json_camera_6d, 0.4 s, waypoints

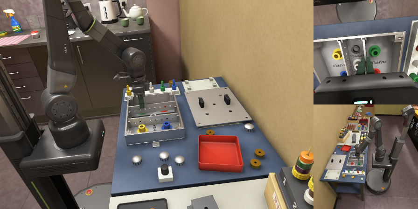R -68 2 1001, 10 83 55, -7 -54 84, 4. Base. Camera 608, -10 -83 -54
{"arm": {"position": [-0.068, 0.002, 1.001], "rotation": [-0.992, 0.123, -0.003, -0.070, -0.541, 0.838], "gripper": 0.004}, "base": [0.000, 0.000, 0.000]}

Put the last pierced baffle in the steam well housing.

{"arm": {"position": [-0.066, 0.018, 1.011], "rotation": [-0.992, 0.124, -0.002, -0.070, -0.541, 0.838], "gripper": 0.000}, "base": [0.000, 0.000, 0.000]}
